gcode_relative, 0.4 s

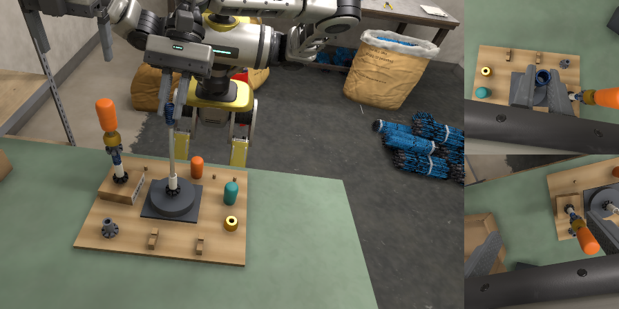R 379 -257 321, 0 0 -100, 0 100 0, 110. L 483 -57 283, 64 -8 -76, -12 -99 0, 16. Base. Camera 906 39 607, -72 5 -70, -5 99 12

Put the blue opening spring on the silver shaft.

T2 G91 G1 X-0.4 Y0.8 Z-16.7 A0.0 B0.0 C0.0 S0.4
